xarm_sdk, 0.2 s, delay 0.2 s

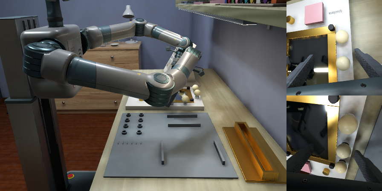R 552 97 54, -39 26 -89, -14 -97 -22, 112. L 560 307 54, -41 -23 -88, -6 97 -22, 112. Base. Camera 476 -1061 512, -5 93 -36, 100 4 -3
right.set_servo_cartesian([551.9, 97.4, 53.5, -166.0, 24.0, -2.2])
right.set_gripper_position(747)
left.set_servo_cartesian([559.9, 307.1, 53.8, -165.9, -24.4, 177.8])
left.set_gripper_position(741)
base.move(0.0, 0.0, 0.0)

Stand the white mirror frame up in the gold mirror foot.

right.set_servo_cartesian([552.9, 107.9, 34.8, -166.0, 24.0, -2.2])
left.set_servo_cartesian([559.6, 296.8, 35.3, -165.9, -24.2, 177.8])
base.move(0.0, 0.1, 0.0)
